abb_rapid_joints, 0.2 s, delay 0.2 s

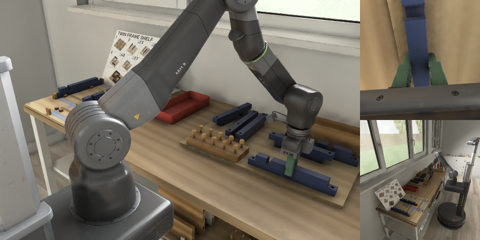R joints 22 56 79 0 45 -114, 544 -266 43, 0 1 -100, 100 3 0, 24. Torso joints 475. Base. Camera -288 -527 609, 69 58 -44, 64 -77 0
MoveAbsJ [22.1,55.9,78.9,0.4,45.3,-114.1], vmax, fine, tool0;
g_MoveTo 23.6;
Set_torso [474.8];
Set_base [0.0,0.0,0.0];

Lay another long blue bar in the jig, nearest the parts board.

MoveAbsJ [20.8,50.8,80.7,0.1,48.2,-114.0], vmax, fine, tool0;
g_MoveTo 0.0;
Set_base [0.0,0.3,0.0];
